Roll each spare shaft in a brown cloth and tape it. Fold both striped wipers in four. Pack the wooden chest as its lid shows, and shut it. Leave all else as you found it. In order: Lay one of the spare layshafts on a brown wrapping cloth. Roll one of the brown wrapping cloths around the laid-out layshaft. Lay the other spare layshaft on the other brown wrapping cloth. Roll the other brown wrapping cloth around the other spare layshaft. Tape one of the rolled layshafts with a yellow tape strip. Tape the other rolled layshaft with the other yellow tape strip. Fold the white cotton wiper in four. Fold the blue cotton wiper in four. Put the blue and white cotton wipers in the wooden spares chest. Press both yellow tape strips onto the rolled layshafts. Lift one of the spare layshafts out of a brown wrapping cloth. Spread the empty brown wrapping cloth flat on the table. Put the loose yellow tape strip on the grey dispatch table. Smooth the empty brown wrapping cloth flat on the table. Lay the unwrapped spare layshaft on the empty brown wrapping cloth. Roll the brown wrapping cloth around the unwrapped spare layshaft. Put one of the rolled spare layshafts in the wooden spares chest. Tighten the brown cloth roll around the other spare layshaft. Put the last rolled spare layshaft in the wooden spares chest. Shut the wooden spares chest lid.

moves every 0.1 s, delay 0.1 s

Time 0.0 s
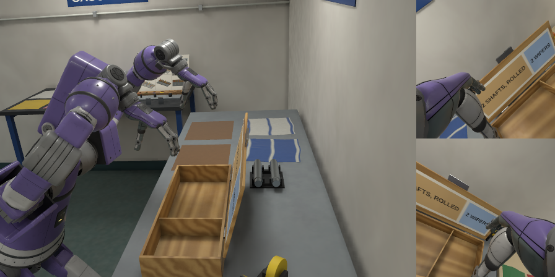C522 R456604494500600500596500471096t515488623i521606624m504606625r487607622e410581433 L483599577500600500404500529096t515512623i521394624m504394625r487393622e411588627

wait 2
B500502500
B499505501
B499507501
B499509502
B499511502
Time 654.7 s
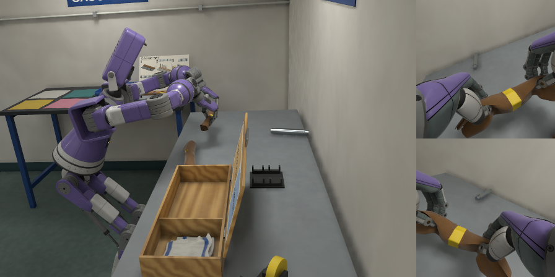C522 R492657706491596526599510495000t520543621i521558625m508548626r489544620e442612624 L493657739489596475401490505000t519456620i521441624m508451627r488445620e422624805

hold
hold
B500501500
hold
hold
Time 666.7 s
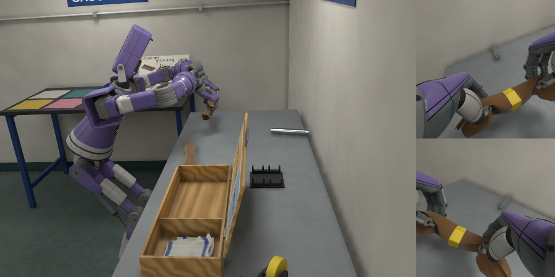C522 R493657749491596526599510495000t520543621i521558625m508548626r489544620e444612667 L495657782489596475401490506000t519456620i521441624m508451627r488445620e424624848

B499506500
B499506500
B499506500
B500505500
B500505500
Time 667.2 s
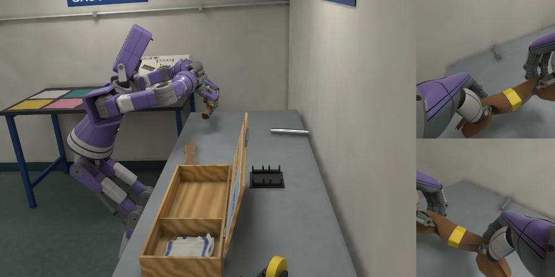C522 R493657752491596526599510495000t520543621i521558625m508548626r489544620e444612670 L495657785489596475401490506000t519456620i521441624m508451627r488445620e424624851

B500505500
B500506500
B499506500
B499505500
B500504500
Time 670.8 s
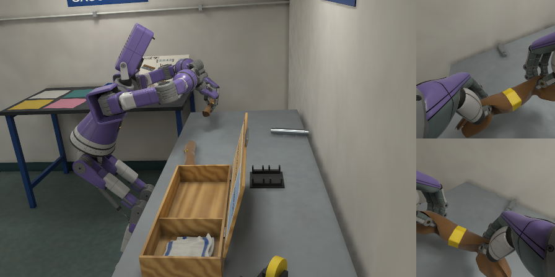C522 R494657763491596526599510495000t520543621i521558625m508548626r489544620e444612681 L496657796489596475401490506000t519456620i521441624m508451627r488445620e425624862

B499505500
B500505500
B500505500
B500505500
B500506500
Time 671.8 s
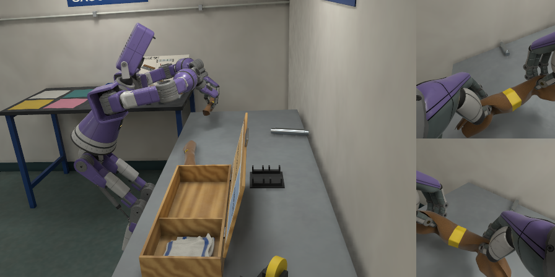C522 R494657768491596526599510495000t520543621i521558625m508548626r489544620e444612687 L496657801489596475401490506000t519456620i521441624m508451627r488445620e425624868

B500505500
B500505500
B499506500
B499506500
B500505500
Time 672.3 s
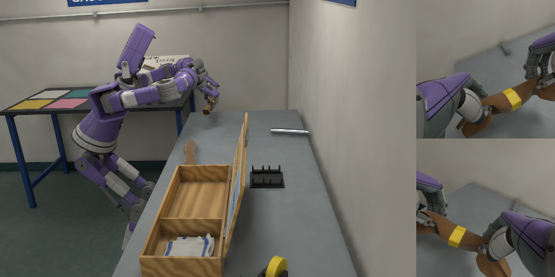C522 R494657771491596526599510495000t520543621i521558625m508548626r489544620e444612689 L496657804489596475401490506000t519456620i521441624m508451627r488445620e425624871

B500505500
B500505500
B500505500
B500504500
B499504500
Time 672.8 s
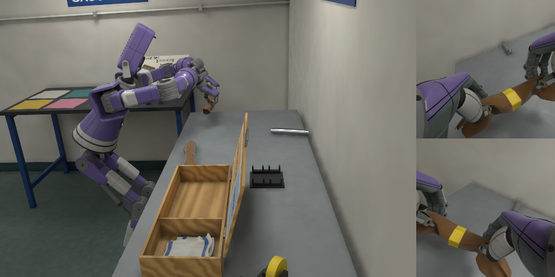C522 R494657774491596526599510495000t520543621i521558625m508548626r489544620e445612692 L496657806489596475401490506000t519456620i521441624m508451627r488445620e425624873

B499504500
B500504500
B500503500
B500503500
hold
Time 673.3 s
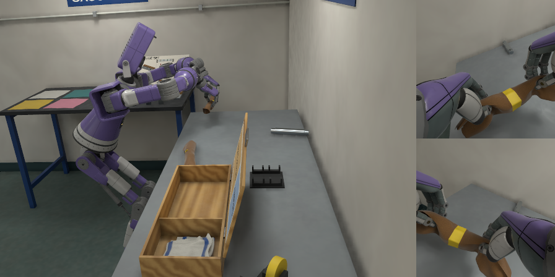C522 R494657775491596526599510495000t520543621i521558625m508548626r489544620e445612694 L496657808489596475401490506000t519456620i521441624m508451627r488445620e425624875

B500502500
hold
B500502500
hold
hold
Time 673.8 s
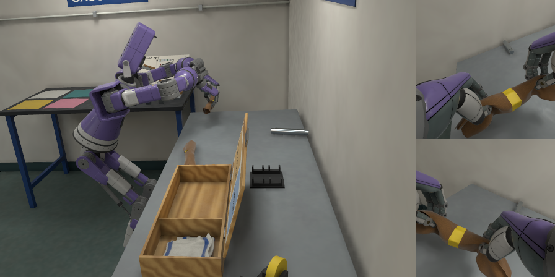C522 R494657776491596526599510495000t520543621i521558625m508548626r489544620e445612695 L496657809489596475401490506000t519456620i521441624m508451627r488445620e425624876

hold
B500502500
B499506500
B499510499
B499514499
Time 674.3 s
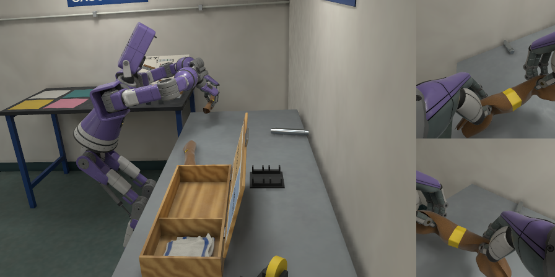C522 R494657777491596526599510495000t520543621i521558625m508548626r489544620e445612695 L496657810489596475401490506000t519456620i521441624m508451627r488445620e425624877

B499515500
B499515500
B499513500
B499510500
B499506500
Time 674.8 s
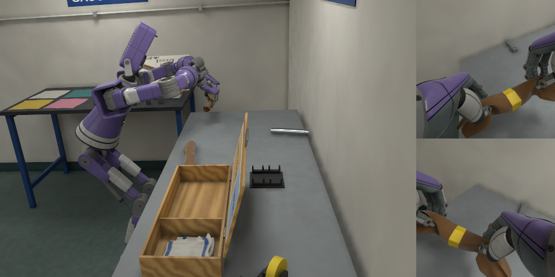C522 R495657785491596526599510495000t520543621i521558625m508548626r489544620e445612704 L497657818489596475401490506000t519456620i521441624m508451627r488445620e425624885

hold
hold
hold
hold
hold
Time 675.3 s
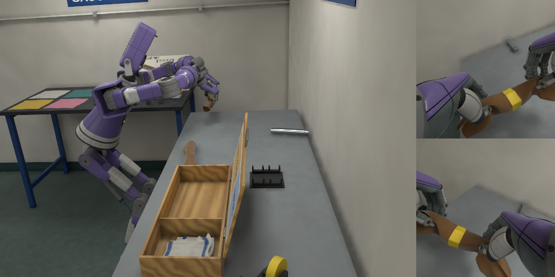C522 R495657786491596526599510495000t520543621i521558625m508548626r489544620e445612704 L496657819489596475401490506000t519456620i521441624m508451627r488445620e425624885

R500498496 L500499497
R499498491500500501500 L499499492500500501500
R498500485500500503500 L498501485500500503500
R497503481500501504500 L498503481501501504500
R497505477501501504500 L498505477501501504500
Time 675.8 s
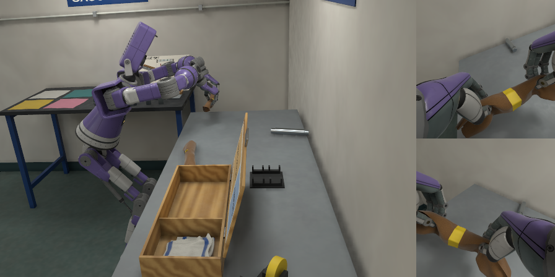C522 R494657780489596526599513494000t520543621i521558625m508548626r489544620e443612700 L496658814485596475401487506000t519456620i521441624m508451627r488445620e429624882

R497506474501501504500 L497506474501501504500
R497508473501501505500 L497508473500501505500
R497509474500501505500 L498509474500501505500
R497511475500500506500 L498511475501500505500
R497512475501500506500 L498512475501500505500e516500481
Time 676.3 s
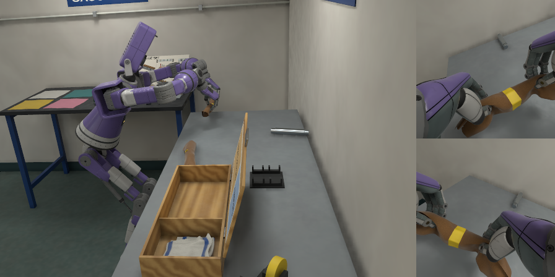C522 R493661767481594527597522493000t520543621i521558625m508548626r489544620e440616690 L495662800477594476403478507000t519456620i521441624m508451627r488445620e438625874

R497514475501501506500 L498514476501501505500e515501481
R497515476500501505500 L498515476500501505500e513502483
R497516478500501506500 L498517478500501506500
R498517478501501506500 L499516478500501506500
R498519479501501506500 L499518479501501506500
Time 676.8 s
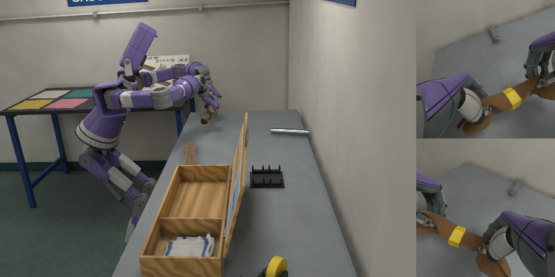C522 R491668756473592528595531492000t520543621i521558625m508548626r489544620e437619683 L494669789468592477405469509000t519456620i521441624m508451627r488445620e444626867

R498521480501501506500 L499520480501501506500
R500521483501501507500 L500522482501501506500
R501522484501501507500 L501523484501501507500
R501522487500501507500 L502522487501500507500
R502520490500500506500t499521490 L502520490501500505500
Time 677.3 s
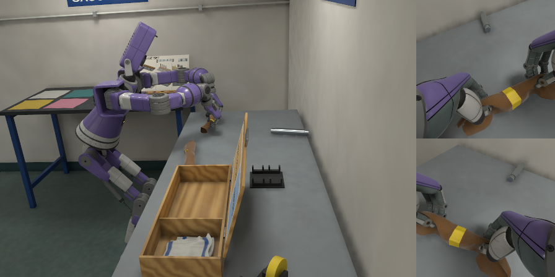C522 R491680746462587530590543491000t520543621i521558625m508548626r489544620e435626679 L494680779456587479410457510000t519456620i521441624m508451627r488445620e451631855

R501515495500500504500 L502515494500500503500
R501511496500500502500 L501511497500500502500
R501506498500500501500 L501505498500500501500
L500502499
hold
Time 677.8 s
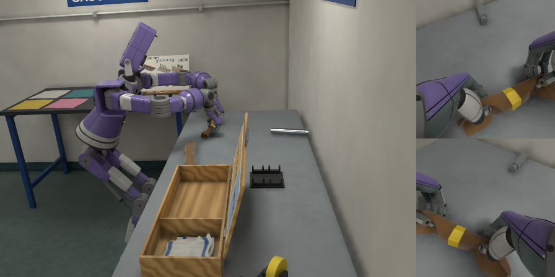C522 R492685744458586530588547491000t520544621i521558625m508548626r489544620e435629680 L495685777453586479412454510000t519456620i521441624m508451627r488445620e453634852

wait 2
R499502500t498511495i499493497m497496497r498507501 L500501500t499493497i499505498m497505496r500495501
R499501500500500499500t496489501i500508500m497513500r498520503 Lt497513503i500491501m497488499r500486502
Rt496472503i500517501m498527500r499529502 L500500500500500499500t496529505i500484502m498475500r500481502
R500499500500500499500t496467503i500522501m499532500r499529500 Lt497533505i500478502m498467501r500480501
Rt498477502m499521499r501518499 Lt498522502i500486501m499480499
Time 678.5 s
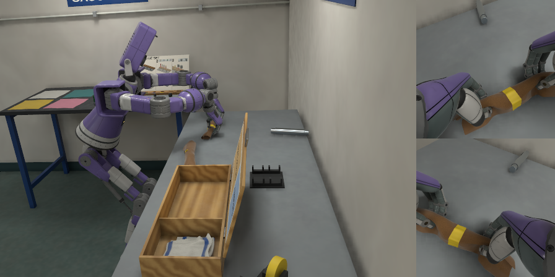C522 R491685744458586530588546491024t516528624i521569625m505565626r487567623e435629680 L495685778453586479412454510025t516473624i521430625m505435627r488430622e452634853

R500500500500500499500t499491500r500509499e499496499 L499500500500500499500t500508500m499491499r500492500
Ri500502500r501503500 Lm500498499
R500499500500500499500m500501500
L500500500499500499500
R500499500500500499500
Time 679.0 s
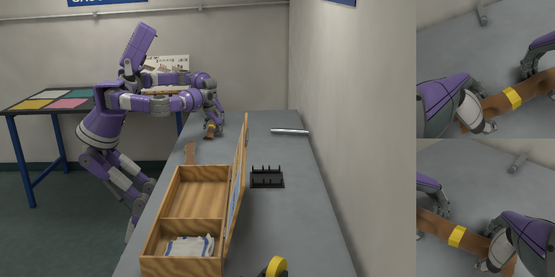C522 R491685745460587530589545491053t515513624i521581625m504580625r488580622e434628679 L495685778454587479411455510052t515487624i521420626m504419626r488419622e452633853

L500499500
hold
hold
hold
R500496500500500499500 L501496500500500499500
R501491500500500498500 L502491500500500498500
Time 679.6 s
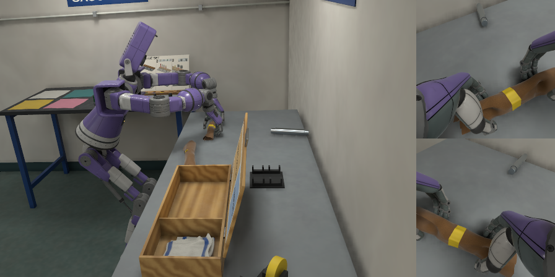C522 R492685745460587530589544491053t515513624i521581625m504580625r488581622e434628679 L495685778455587479411456510052t515487624i521420626m504419626r488419622e452633854

R502485499499500497500 L502485501500500497500
R503481497499500496500 L502480502500500496500e499488504
R502476495499500494500 L503475504499501494500e497485508
R499474492498499492500 L502474508499501492500
R497475487497499490500 L501476513500501490500
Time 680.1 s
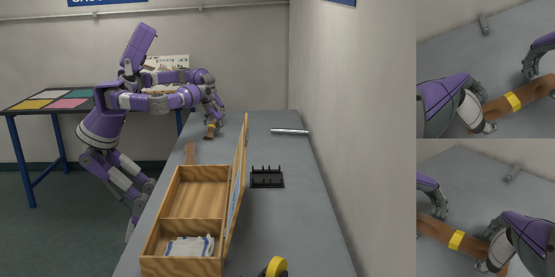C522 R493675743467590529593536490053t515513624i521581625m504580625r488581622e432623676 L496675779462590479407464511052t515487624i521420626m504419626r488419622e451628857

R495479482497499490500 L501479519500501489500
R494483477497498490500 L501483523500502489500
R493487476497498492500 L500487525500502491500
R493490477497498493500 L500491525501502493500
R493493480498499494500 L500493522501501494500
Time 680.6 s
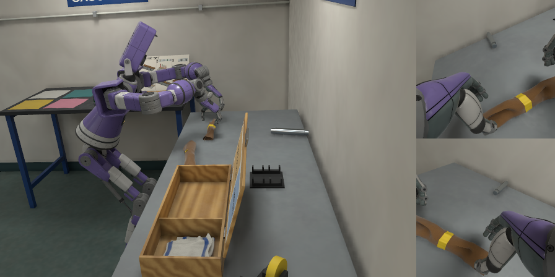C522 R491667734482595524597521492053t515513624i521581625m504580625r488581622e424620668 L497667788477595480403479513052t515487624i521420626m504419626r488419622e445626866

R495497484498499496500 L500496516500501495500
R496498488499500497500 L500498511
L500500506500500499500
R499500498
hold
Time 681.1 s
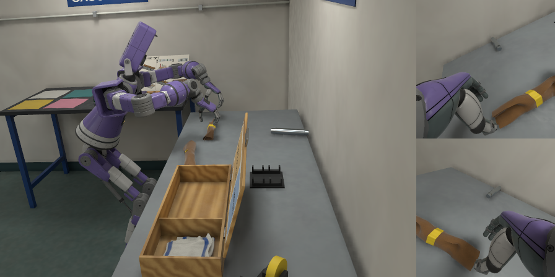C522 R489665726489597522599513492053t515513624i521581625m504580625r488581622e418621663 L497665796484597481402487514052t515487625i521420626m504419626r488419622e440626872

hold
Rt505503501i500503500m500501500
Rt529516499i501516499m500512502r499505500
Rt550539487i503544488m500538499r499517500
Rt549560469i505553477m500558487r497540494
Rt522569456i505542475m501557476r496553480
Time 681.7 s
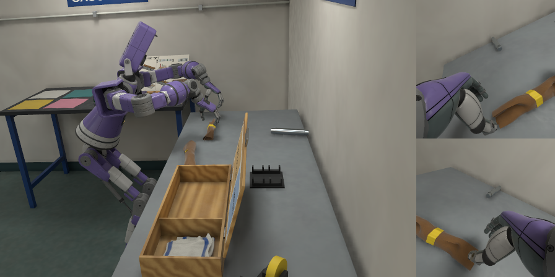C522 R489665726489597522599513492055t543527623i522599624m504595627r487587622e418621663 L497665796484597481402487514052t515487624i521420626m504419626r488419622e440626872

Rt493557460r496544477
Rt484532477i501509491m500513489
Rt491510493i499500500m500501499
Rt496494506i493479518m499482513r500493506
Rt494479513i490445530m499430518r502455521
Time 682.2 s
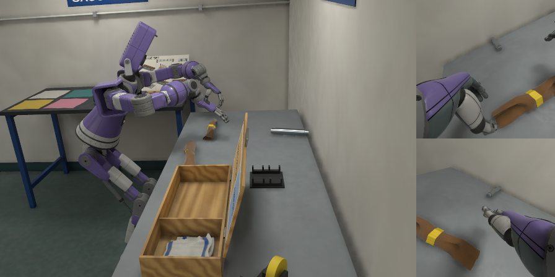C522 R489665726489597522599513492030t559602575i527642598m504651605r483643599e418621663 L497665796484597481402487514052t515487624i521420626m504419626r488419622e440626872

Rt482465512i492418523m501400486r505411504
Rt470456502i497429508m503417459r507411465
Rt472463494i500458498m503461456r506445447
Ri501483496r503484461
Rt490489495i500496499m500498493
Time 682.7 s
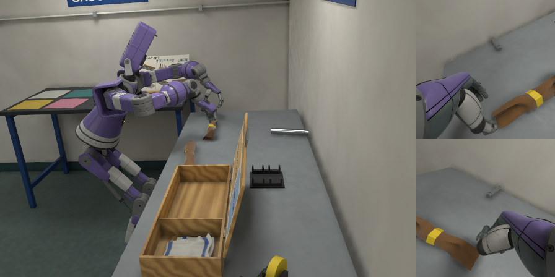C522 R489665726489597522599513492000t532556586i517554626m506545584r490542581e418621663 L497665796484597481402487514052t515487624i521420626m504419626r488419622e440626872

Rt496497498i501496499m500500495r500499496
R500500502500500499500t497498498 L500500500500500499500t500494500i500506500m500506500r500506500
R499500506500500498500i500499500 L499501498500500497500t500489500i500511500m500511500r500511500
R497501511501501496500 L497504496499499494500t500492499i500505499m500502499r500507500
R495501516502502493500 L496506494499498491500t500499500i500502500m500501500r500502499
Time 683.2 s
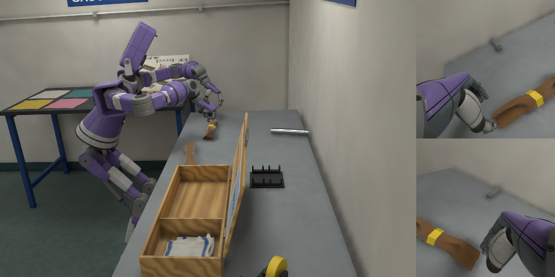C522 R489665727490597522599512492000t521545580i517548625m506544574r490540566e418621663 L497665796486597481402488514042t515482625i521425626m504424626r488424622e440626873

R493503520502503491500 L495508493498497489500t500497500i500502500m500504500r500503499
R493504524502503489500e502502502 L494508491498497487500t500493499i500507499m500504500r500503500e497505504
R493507527503503488500 L493509489498497486500t501480495i500513497m500507498e498506503
R494508526503503487500 L493509489498497486500t499500500i500501500m500501500
R495511525503504487500 L494510489497497486500t500505501m500501500
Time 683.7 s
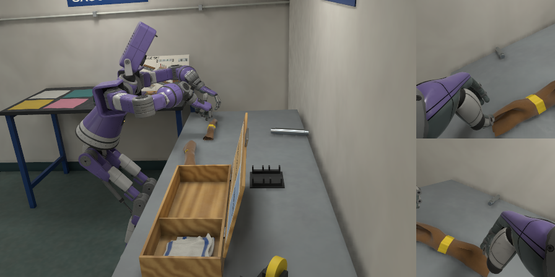C522 R486666738507596526599496488000t521545580i517548625m506544574r490540566e419622663 L495669792507598479401509509024t515471623i521434624m504430625r488430622e438629874

R496513525503504487500 L494510490497497485500
R497515525504504487500 L494511490498497485500t500504501
R499515522503503488500 L494510489498497486500i500499500
R500517519503503490500 L494509489498498487500
R501518515 L495508491498498488500
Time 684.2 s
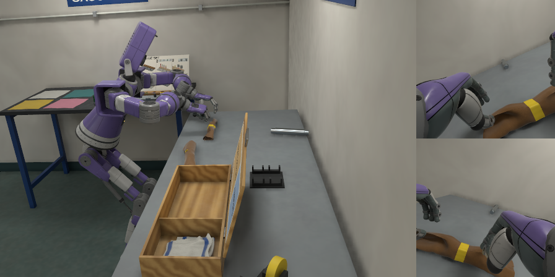C522 R485673750530590531595475480000t521545580i517548625m506544574r490540566e424632668 L493674786533592477406534503030t515476624i521431625m504431625r488430622e439637872

R501517511 L495507493498498490500e503513492
R501512506 L497506495498498492500e503509493
R501507503 L498504496499499495500
R500504501
hold
